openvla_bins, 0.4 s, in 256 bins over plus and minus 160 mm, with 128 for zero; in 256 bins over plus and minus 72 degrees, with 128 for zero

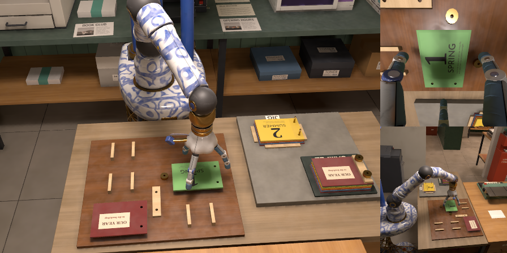R 32 122 1260, -1 75 66, 43 -59 68, 142, tips 0 -82 147, 71 41 147, -71 41 146. Base. Camera 995, 0 -75 -66

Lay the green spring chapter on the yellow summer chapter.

128 146 144 127 129 128 255 128 128 128 128 128 128 128 128 128 128 128 128
